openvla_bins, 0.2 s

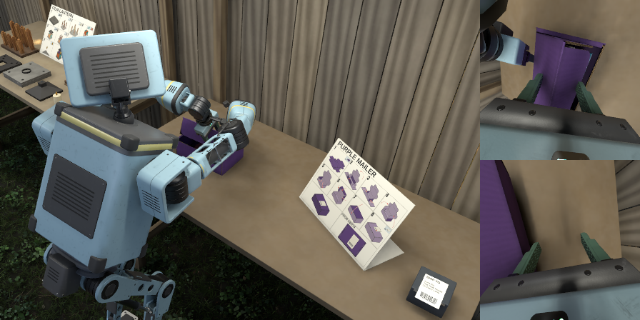R -23 -137 2165, -14 40 90, 55 -73 41, 78. L -116 -103 1996, 21 49 85, -52 79 -33, 65. Base. Camera 1324, 4 -78 -62

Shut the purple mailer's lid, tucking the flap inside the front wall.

128 128 128 128 128 128 181 126 141 136 128 128 128 149 128 128 128
